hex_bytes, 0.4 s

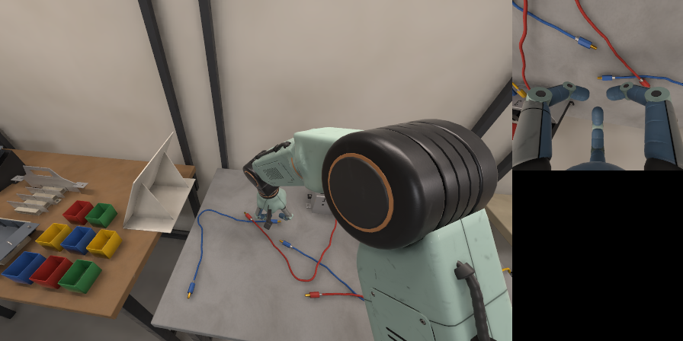R 69 582 442, 21 96 19, -78 5 63, 28, tips 0 -22 133, 20 11 133, -19 11 132. Base. Camera 1565, 0 66 75, 100 0 0

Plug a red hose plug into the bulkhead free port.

85387E7E86F4A43CDACD2800800800800800800800800800800800800
